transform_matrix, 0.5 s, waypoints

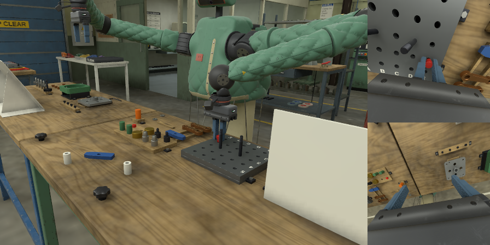R 737 -228 363, 0 0 -100, 0 -100 0, 110. L 547 482 45, 0 0 -100, 5 -100 0, 16. Base. Camera 1212 1075 382, -61 -73 -31, -77 64 1
right matrix: 1.000 0.000 -0.002 0.737 0.000 -1.000 -0.002 -0.228 -0.002 0.002 -1.000 0.363; gripper: 0.110
left matrix: 0.999 0.052 -0.002 0.547 0.052 -0.999 0.004 0.482 -0.002 -0.004 -1.000 0.045; gripper: 0.016
base: 0.000 0.000 0.000

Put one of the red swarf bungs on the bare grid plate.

right matrix: 1.000 0.000 -0.001 0.737 0.000 -1.000 -0.002 -0.228 -0.001 0.002 -1.000 0.363
left matrix: 0.999 0.052 -0.003 0.547 0.052 -0.999 0.002 0.482 -0.003 -0.002 -1.000 0.041; gripper: 0.031
